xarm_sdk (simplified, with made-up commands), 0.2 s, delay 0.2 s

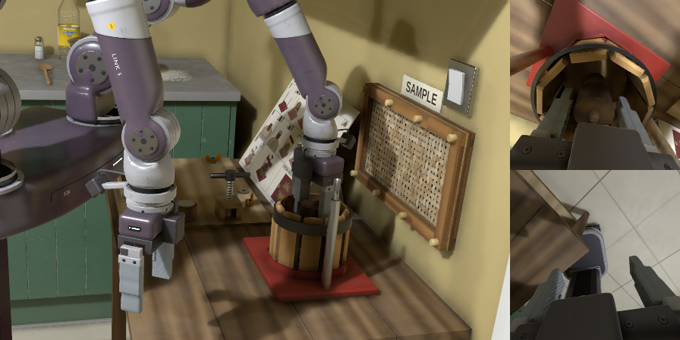R 312 -159 142, 0 0 -100, 0 -100 0, 94. L 472 261 121, 0 1 -100, -77 64 1, 62. Base. Camera 653 -962 624, -23 92 -33, 96 26 7
right.set_servo_cartesian([311.6, -159.3, 142.2, 179.9, 0.1, 0.0])
right.set_gripper_position(850)
left.set_servo_cartesian([472.0, 261.2, 120.6, 179.5, 0.7, -129.9])
left.set_gripper_position(558)
base.move(0.0, 0.0, 0.0)

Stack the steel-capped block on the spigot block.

right.set_servo_cartesian([311.5, -159.3, 142.4, 179.9, 0.1, 0.0])
left.set_servo_cartesian([472.0, 260.9, 127.0, 179.6, 0.6, -129.9])
